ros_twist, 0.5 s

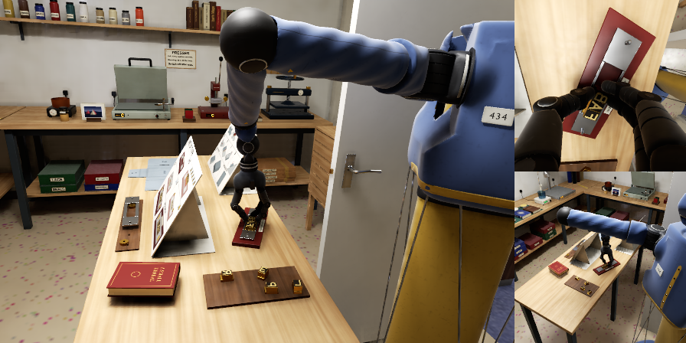R 169 -703 46, -5 7 -100, -60 80 9, 14, tips 0 -20 176, 15 11 175, -15 22 179. Base. Camera 1184 -284 624, -87 -35 -35, -39 92 6

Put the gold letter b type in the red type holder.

twist: {linear: {x: 0.000, y: 0.000, z: 0.005}, angular: {x: 0.00, y: 0.00, z: 0.00}}
gripper: {position: 0.018}
thumb: {thumb_x: 0.000, thumb_y: -0.023, thumb_z: 0.007}
index: {index_x: 0.000, index_y: 0.003, index_z: 0.000}
middle: {middle_x: 0.000, middle_y: 0.035, middle_z: 0.011}
cmd_vel: {linear: {x: 0.000, y: 0.000}, angular: {z: 0.000}}
